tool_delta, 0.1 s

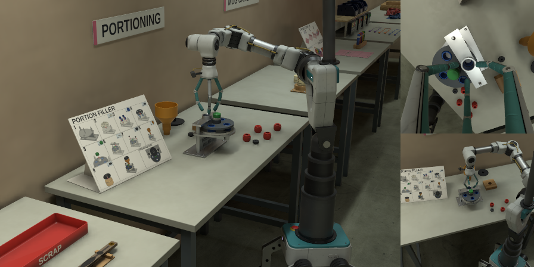R 39 717 2309, 0 100 0, -4 0 100, 49, tips 0 -31 199, 27 15 200, -27 15 199. Base. Camera 900, 0 34 94, 100 0 0

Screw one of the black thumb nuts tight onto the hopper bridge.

R450510481499500484499t500500500i499500500m500500500 B500500500
